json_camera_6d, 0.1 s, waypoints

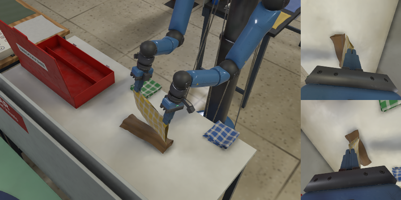R -62 -54 1538, -24 77 59, 79 -19 58, 2. L 72 91 1402, -25 77 59, -79 19 -58, 2. Base. Camera 1305, 3 -69 -72
{"right": {"position": [-0.062, -0.054, 1.538], "rotation": [-0.562, -0.604, 0.565, 0.791, -0.193, 0.581], "gripper": 0.002}, "left": {"position": [0.072, 0.091, 1.402], "rotation": [0.559, 0.608, -0.563, -0.792, 0.191, -0.581], "gripper": 0.002}, "base": [0.000, 0.000, 0.000]}

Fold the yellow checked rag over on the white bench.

{"right": {"position": [-0.034, -0.074, 1.574], "rotation": [-0.477, -0.642, 0.600, 0.831, -0.108, 0.546], "gripper": 0.000}, "left": {"position": [0.081, 0.080, 1.430], "rotation": [0.515, 0.630, -0.581, -0.814, 0.147, -0.562], "gripper": 0.000}, "base": [0.000, 0.000, 0.001]}
